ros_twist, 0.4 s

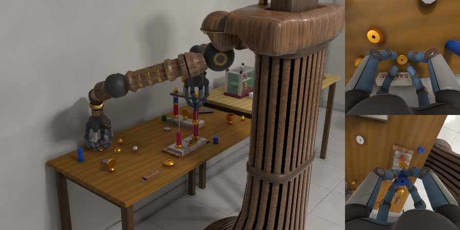R 446 -73 955, 0 0 -100, -87 49 0, 24, tips 0 -21 179, 22 0 179, 0 22 179, -22 0 179. L 781 340 753, 0 0 -100, -57 82 0, 46, tips 0 33 179, 33 0 179, 0 -33 179, -33 0 179. Base. Camera -878 1619 1713, 62 -70 -36, -75 -66 -1

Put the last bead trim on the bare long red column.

right_twist: {linear: {x: 0.002, y: 0.000, z: -0.012}, angular: {x: 0.00, y: 0.00, z: 0.00}}
right_gripper: {position: 0.009}
right_thumb: {thumb_x: 0.000, thumb_y: 0.000, thumb_z: 0.000}
right_index: {index_x: 0.000, index_y: 0.000, index_z: 0.000}
right_middle: {middle_x: 0.000, middle_y: 0.000, middle_z: 0.000}
right_ring: {ring_x: 0.000, ring_y: 0.000, ring_z: 0.000}
left_twist: {linear: {x: 0.000, y: -0.002, z: -0.036}, angular: {x: 0.00, y: 0.01, z: 0.00}}
left_gripper: {position: 0.046}
left_thumb: {thumb_x: 0.000, thumb_y: 0.000, thumb_z: 0.000}
left_index: {index_x: 0.000, index_y: 0.000, index_z: 0.000}
left_middle: {middle_x: 0.000, middle_y: 0.000, middle_z: 0.000}
left_ring: {ring_x: 0.000, ring_y: 0.000, ring_z: 0.000}
cmd_vel: {linear: {x: 0.000, y: 0.000}, angular: {z: 0.000}}
